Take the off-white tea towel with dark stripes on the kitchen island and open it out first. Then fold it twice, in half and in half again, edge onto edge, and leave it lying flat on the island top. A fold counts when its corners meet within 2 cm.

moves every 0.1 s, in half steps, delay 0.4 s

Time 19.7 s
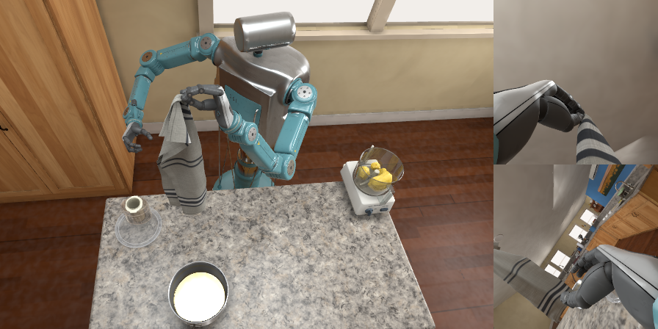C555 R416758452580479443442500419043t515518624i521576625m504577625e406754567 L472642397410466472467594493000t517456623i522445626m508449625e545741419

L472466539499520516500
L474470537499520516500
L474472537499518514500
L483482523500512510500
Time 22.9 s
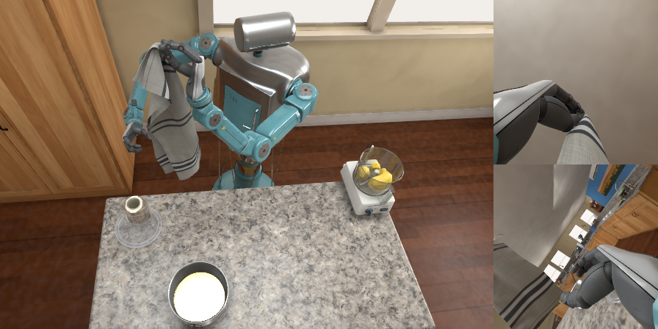C555 R416758452580479443442500418043t515518624i521576625m504577625e406754567 L460624417418442503442582503000t517456623i522445626m508449625e522729430

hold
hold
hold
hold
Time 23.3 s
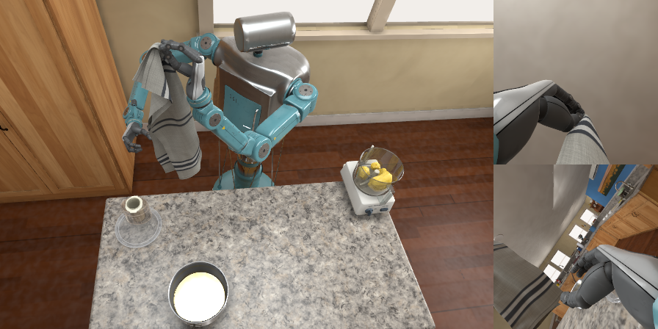C555 R416758452580479443442500418043t515518624i521576625m504577625e406754567 L460624417418442503442582503000t517456623i522445626m508449625e522729430

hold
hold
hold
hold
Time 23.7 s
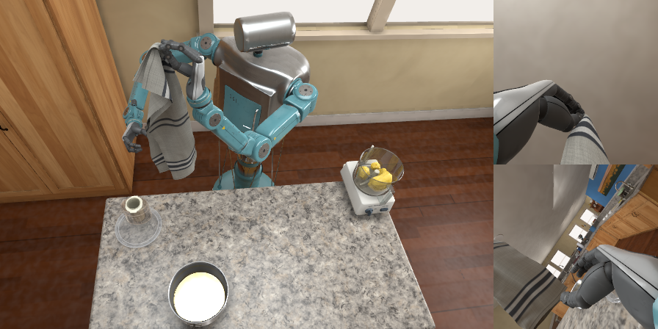C555 R416758452580479443442500418043t515518624i521576625m504577625e406754567 L460624417418442503442582503000t517456623i522445626m508449625e522729430

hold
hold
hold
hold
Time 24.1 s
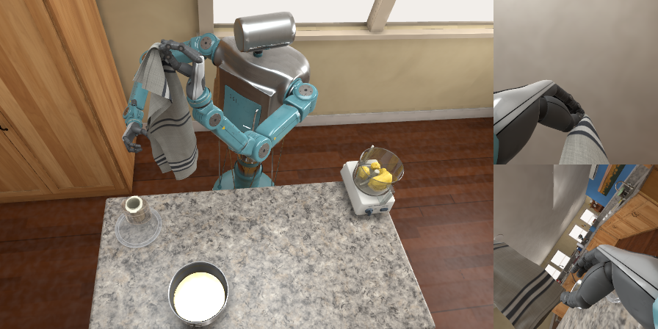C555 R416758452580479443442500418043t515518624i521576625m504577625e406754567 L460624417418442503442582503000t517456623i522445626m508449625e522729430

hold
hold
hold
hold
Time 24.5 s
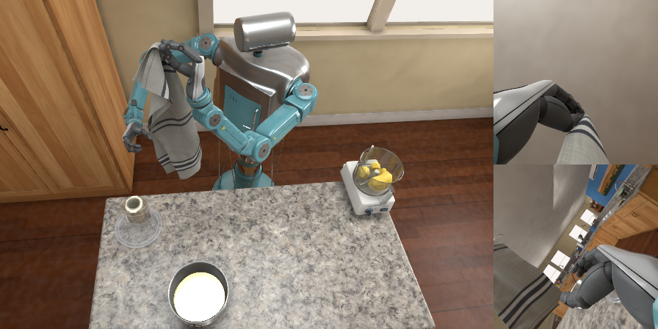C555 R416758452580479443442500418043t515518624i521576625m504577625e406754567 L460624417418442503442582503000t517456623i522445626m508449625e522729430

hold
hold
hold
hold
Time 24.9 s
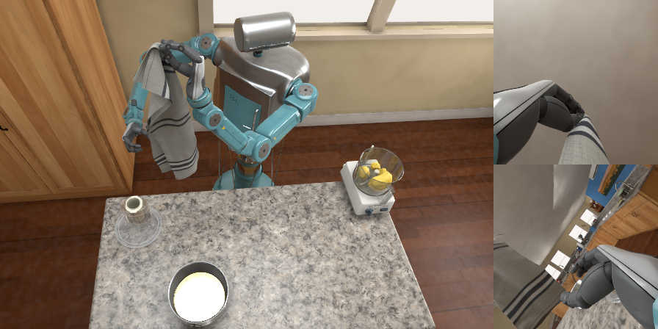C555 R416758452580479443442500418043t515518624i521576625m504577625e406754567 L460624417418442503442582503000t517456623i522445626m508449625e522729430

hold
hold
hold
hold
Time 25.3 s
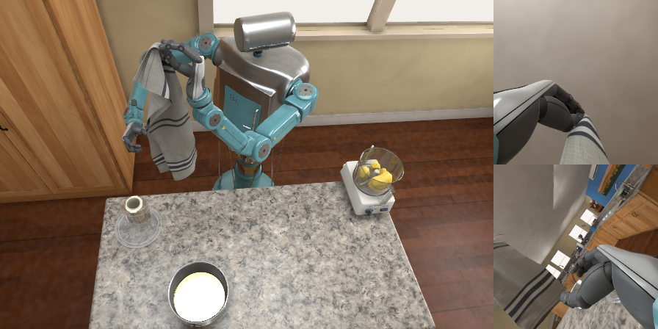C555 R416758452580479443442500418043t515518624i521576625m504577625e406754567 L460624417418442503442582503000t517456623i522445626m508449625e522729430

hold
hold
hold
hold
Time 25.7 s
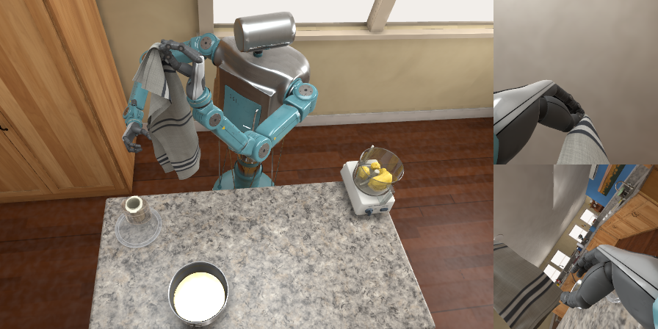C555 R416758452580479443442500418043t515518624i521576625m504577625e406754567 L460624417418442503442582503000t517456623i522445626m508449625e522729430

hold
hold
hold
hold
